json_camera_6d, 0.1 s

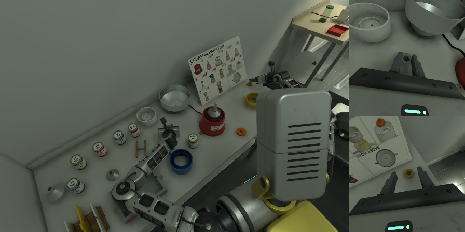R 528 -244 1179, -25 -16 95, 93 -32 19, 55. L -33 60 1027, -5 -27 96, 99 -12 2, 25. Base. Camera 873, -6 -63 -78
{"right": {"position": [0.528, -0.244, 1.179], "rotation": [-0.272, -0.934, -0.232, 0.928, -0.318, 0.192], "gripper": 0.055}, "left": {"position": [-0.033, 0.060, 1.027], "rotation": [-0.107, -0.954, -0.278, 0.993, -0.117, 0.021], "gripper": 0.025}, "base": [0.000, 0.000, 0.000]}

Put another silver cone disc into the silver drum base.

{"right": {"position": [0.528, -0.244, 1.179], "rotation": [-0.272, -0.934, -0.232, 0.928, -0.318, 0.192], "gripper": 0.055}, "left": {"position": [-0.033, 0.059, 1.025], "rotation": [-0.107, -0.955, -0.278, 0.993, -0.118, 0.021], "gripper": 0.015}, "base": [0.000, 0.000, 0.000]}
